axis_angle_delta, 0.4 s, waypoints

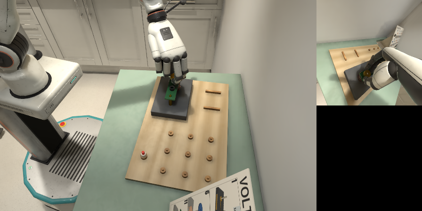R 652 142 112, 1 0 -100, 66 -75 1, 24, tips 21 44 176, 34 89 178, 9 90 178, -14 57 92, -30 56 83. Camera 829 -446 670, -25 59 -77, 94 33 -5

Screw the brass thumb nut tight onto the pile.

position: 0.2 0.0 -0.2; rotation: 0.01 0.00 -1.00 44.5; gripper: 0.9; thumb: 0.1 0.7 -0.1; index: -0.1 -0.5 -0.1; middle: 0.0 -0.6 -0.2; ring: 0.0 0.0 -0.6; little: 0.1 0.1 -0.6
